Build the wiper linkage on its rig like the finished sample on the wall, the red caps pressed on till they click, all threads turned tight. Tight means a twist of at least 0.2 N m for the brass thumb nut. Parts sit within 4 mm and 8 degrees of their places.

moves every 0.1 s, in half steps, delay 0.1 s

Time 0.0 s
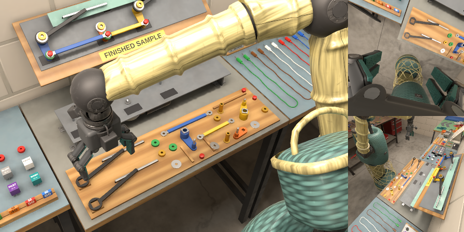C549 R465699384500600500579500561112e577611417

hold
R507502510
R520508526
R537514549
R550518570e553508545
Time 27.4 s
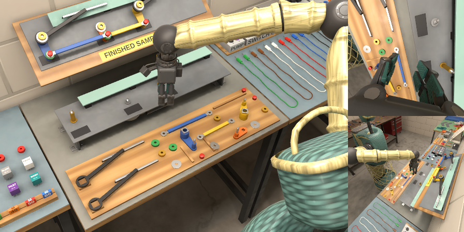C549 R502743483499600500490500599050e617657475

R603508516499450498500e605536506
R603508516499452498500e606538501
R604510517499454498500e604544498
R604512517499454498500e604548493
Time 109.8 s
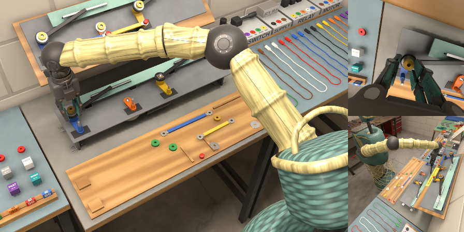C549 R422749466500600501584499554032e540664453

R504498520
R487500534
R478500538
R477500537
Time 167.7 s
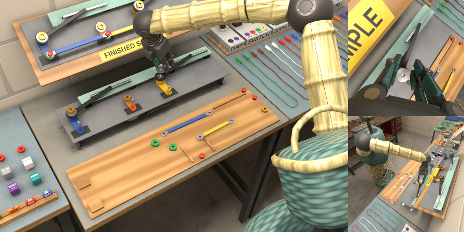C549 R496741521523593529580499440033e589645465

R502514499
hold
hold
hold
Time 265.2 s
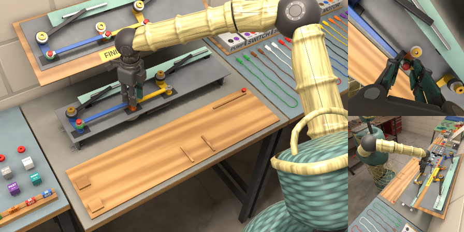C549 R471749485500600500546500589030e583649465

R502482499
R510464502
R534464513500502500500
R560478528500508500500e558490507
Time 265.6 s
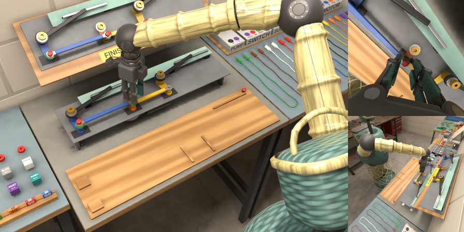C549 R473744486500600500546500589030e584647464

R583490540500512500500e576494513
R597494547500516500500e585494510
R599496546499518498500e586494508
R599496546499520498500e585496504
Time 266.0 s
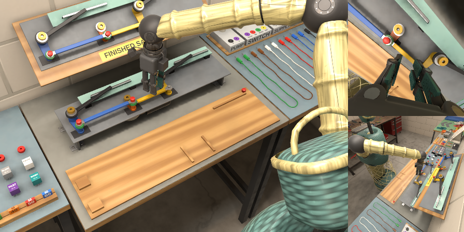C549 R491742495499600500554501584030e600645466

R599500546499520498500e584498502
R601502545500522500500e583500500
R599502546502524499500e580502498
R598504544501524497500e575506497
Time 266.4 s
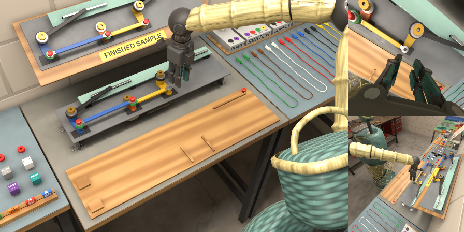C549 R513742504499600500567501574030e619645466

R596506545499526498500e575508495
R597508547499526498500e574510494
R598512544501524497500e569512493
R596516545501524497500e569514493
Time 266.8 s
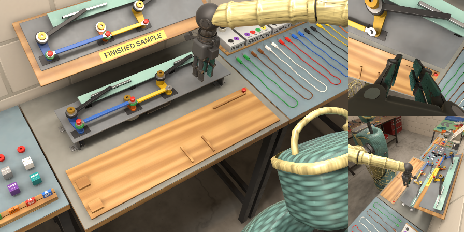C549 R537744516500600500581500558030e640648465

R596520545500524500500e566518495
R596526545500522500500e563522494
R591532543501520497500e557524496
R583538540501520497500e550526500
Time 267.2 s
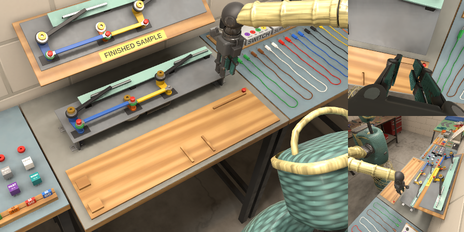C549 R556749524499600499589501546030e651651463

R572544534501516497500e542526501
R560548526502514499500
R544554520500510500500
R531558515499508498500
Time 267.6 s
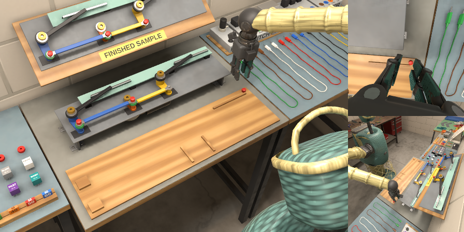C549 R571759531500600500594500535030e661657464

R517554508501506497500e500520511
R505544502502504499500
R502526499
hold
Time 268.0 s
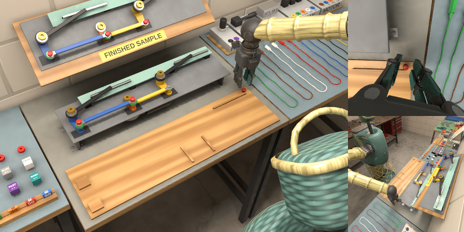C549 R574770533500600500595500531030e662662466

hold
hold
hold
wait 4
R499498498
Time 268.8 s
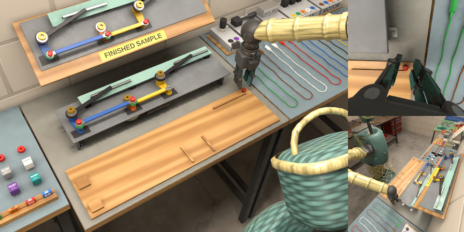C549 R574770532500600500595500531030e661662466

hold
R497498499
R497498499
hold
R501500497
R502514499
R504528500
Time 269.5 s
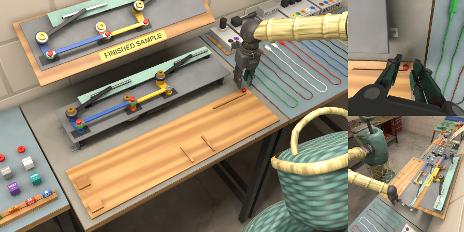C549 R574770532500600500595500531030e661662466

R504532500
R502526499
R499514498
hold
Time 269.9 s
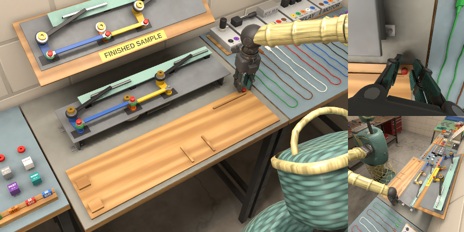C549 R575776533500600500595500531030e660664468

hold
R500498500500500500470
R500498500
hold
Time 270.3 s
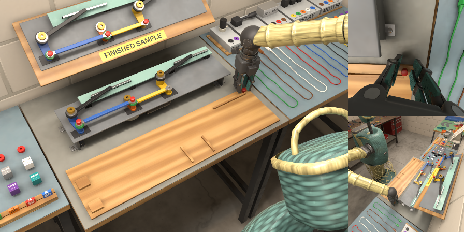C549 R575776533500600500595500531030e660664468

hold
hold
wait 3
R499478498e511498495
R497456499e513490490
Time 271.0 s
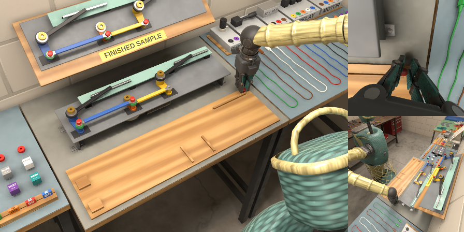C549 R575776533500600500595500531016e660664468

R491436495500506500500e506478484
R483430492500512500500e496470482
R471430489500514500500e485464485
R461434487500516500500e473462488
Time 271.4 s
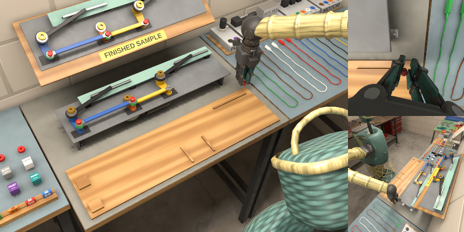C549 R573764532500600500596500527016e662660465

R449442483500520500500e461462491
R438450479500522500500e453462492
R427456473500524500500e440460494
R416460469500528500500e430460494
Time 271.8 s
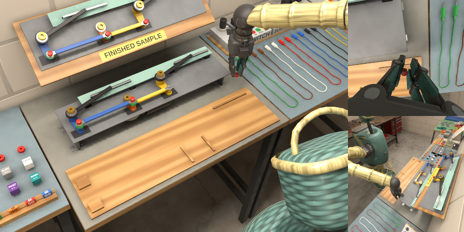C549 R563752529500600500599500513016e654651462

R407468469500532500500e423462495
R405474468500532500500e419464494
R403480469501532502500e414466492
R402484467501532502500e411470491
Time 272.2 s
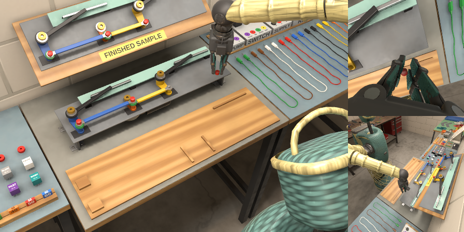C549 R543745522501600500599499490016e637642461

R401488465499530503500e413476490
R400492466498528501500e410482489
R402498467500526500500e411488491
R405500468501522502500e415490490
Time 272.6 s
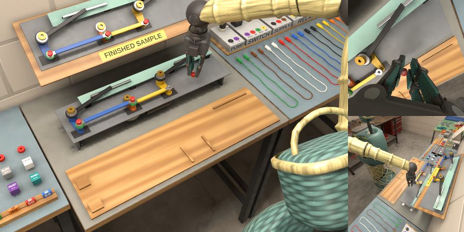C549 R522742515501600499594499467016e617637459

R422508473501516502500e431496493
R443516479501510502500
R470520491
R490518498
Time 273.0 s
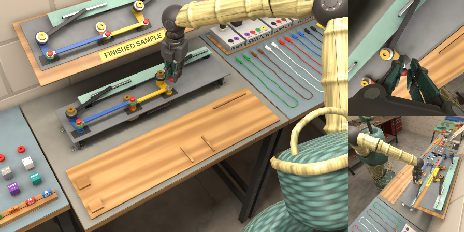C549 R505744510501600500589499455016e601636458

R500514500
R502514499500500500500
hold
hold
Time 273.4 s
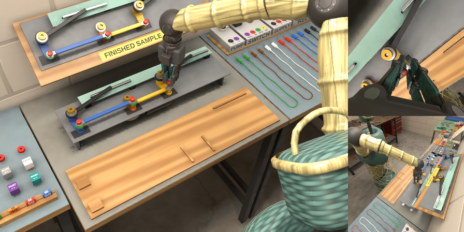C549 R503748509500600500589500455016e599637458

hold
hold
hold
hold
hold
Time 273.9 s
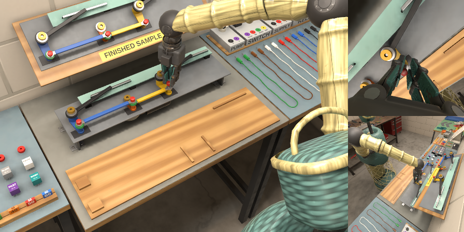C549 R503748509500600500589500455016e599637458

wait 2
R499504498
R500508500500502500500
R500508500
R500508500
R499508498
